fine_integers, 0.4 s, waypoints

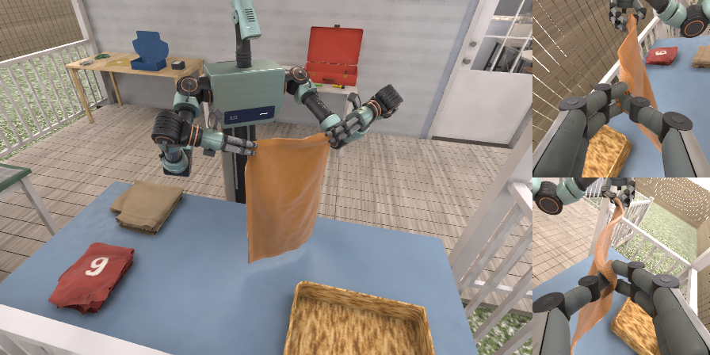R 579 -125 1341, 16 93 -34, 91 0 42, 0, tips 0 -19 143, 12 -3 145, -12 -2 144. L 580 129 1341, 16 -93 -34, -91 0 -42, 0, tips 0 6 144, 12 -1 146, -12 -2 146. Base. Camera 1258 -323 1761, -76 27 -59, 33 94 1
57891,-12521,134122,-13171,-17844,-13901,12,0,-1939,14332,1151,-275,14533,-1152,-159,14392,58003,12897,134113,13231,-17788,13892,0,0,555,14383,1151,-96,14610,-1152,-232,14639,0,0,0

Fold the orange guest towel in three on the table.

57942,-12483,134107,-13184,-17848,-13893,0,0,923,12843,1152,-2546,13010,-1151,-2126,13120,58040,12944,134121,13207,-17797,13901,12,0,-2373,12373,1152,2297,13094,-1151,2327,13059,215,11524,-2340
